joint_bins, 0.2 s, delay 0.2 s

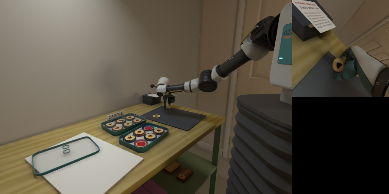R joints 26 42 43 0 -81 96, 332 -714 22, 0 0 -100, -50 -87 0, 39, tips 15 10 124, 15 84 125, 6 44 74, -9 40 66, -21 39 59. Torso joints 430. Base. Camera 453 455 411, 4 -97 -26, -100 -3 -3

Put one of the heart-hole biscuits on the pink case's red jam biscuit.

129 128 127 128 128 128 83 128 128 128 128 128 128 128 128 127 128 128 127 128 128 127 128 128 128 128
